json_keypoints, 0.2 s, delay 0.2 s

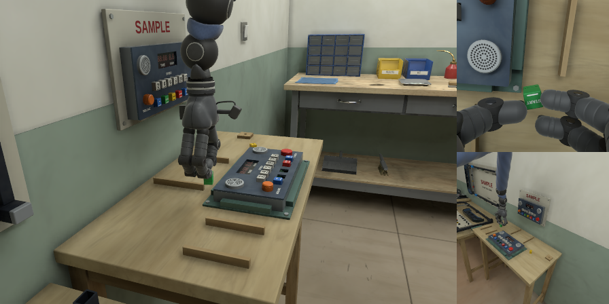R 461 -774 95, 5 3 -100, 96 28 6, 11, tips 0 -18 159, 15 17 160, -15 14 159. Base. Camera 1023 -329 404, -78 -53 -34, -55 83 -2
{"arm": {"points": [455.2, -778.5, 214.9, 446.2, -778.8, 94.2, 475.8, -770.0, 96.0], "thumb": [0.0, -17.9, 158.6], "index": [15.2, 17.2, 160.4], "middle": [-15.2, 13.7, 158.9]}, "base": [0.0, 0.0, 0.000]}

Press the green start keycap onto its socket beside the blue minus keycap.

{"arm": {"points": [350.4, -727.4, 214.7, 346.4, -724.3, 94.4, 366.1, -720.9, 95.5], "thumb": [0.0, -15.6, 156.7], "index": [15.2, 13.9, 159.2], "middle": [-15.2, 13.4, 158.7]}}
